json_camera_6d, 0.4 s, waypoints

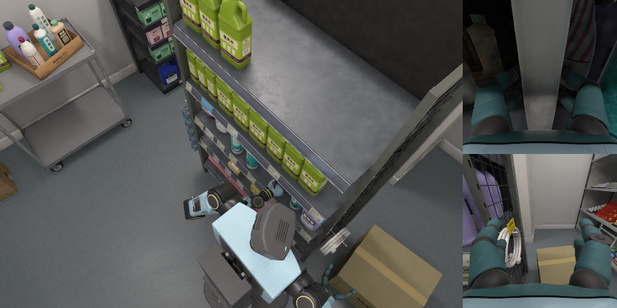R 470 538 1455, 77 -57 28, 64 67 -38, 112, tips 19 -67 131, 19 67 130, -19 67 130, -19 -67 131. L 301 118 1694, 83 -50 24, 56 72 -41, 39, tips 18 27 130, 19 -29 131, -19 -29 131, -19 27 130. Base. Camera 1655, -3 -48 -88
{"right": {"position": [0.470, 0.538, 1.455], "rotation": [-0.029, -0.475, -0.880, 0.638, 0.669, -0.382], "gripper": 0.112, "thumb": [0.019, -0.067, 0.131], "index": [0.019, 0.067, 0.130], "middle": [-0.019, 0.067, 0.130], "ring": [-0.019, -0.067, 0.131]}, "left": {"position": [0.301, 0.118, 1.694], "rotation": [-0.031, -0.476, -0.879, 0.559, 0.721, -0.410], "gripper": 0.039, "thumb": [0.018, 0.027, 0.130], "index": [0.019, -0.029, 0.131], "middle": [-0.019, -0.029, 0.131], "ring": [-0.019, 0.027, 0.130]}, "base": [0.000, 0.000, 0.000]}

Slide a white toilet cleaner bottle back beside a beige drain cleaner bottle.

{"right": {"position": [0.470, 0.539, 1.455], "rotation": [-0.029, -0.474, -0.880, 0.638, 0.669, -0.381], "gripper": 0.112, "thumb": [0.019, -0.068, 0.131], "index": [0.019, 0.067, 0.131], "middle": [-0.019, 0.067, 0.130], "ring": [-0.019, -0.067, 0.131]}, "left": {"position": [0.360, -0.013, 1.761], "rotation": [-0.032, -0.479, -0.877, 0.690, 0.625, -0.366], "gripper": 0.024, "thumb": [0.019, 0.006, 0.123], "index": [0.019, 0.005, 0.118], "middle": [-0.019, 0.005, 0.117], "ring": [-0.019, -0.005, 0.117]}, "base": [0.000, 0.000, 0.000]}
